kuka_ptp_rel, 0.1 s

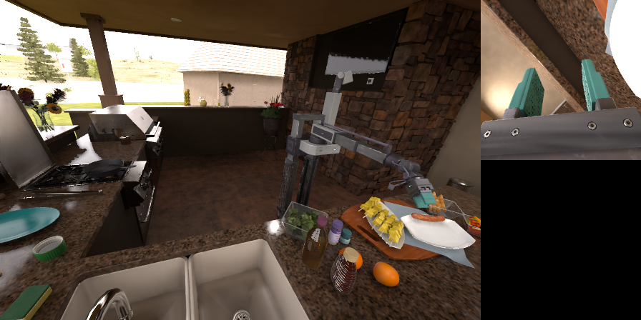R joints 8 186 186 -14 -39 -54, 952 -153 1125, 75 -26 -61, -44 49 -75, 49. Torso joints 766. Base. Camera 1320 -1181 1592, -87 30 -40, 31 95 4

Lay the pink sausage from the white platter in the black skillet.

PTP_REL {A1 -0.82, A2 2.9, A3 2.9, A4 1.64, A5 -3.86, A6 0.00}
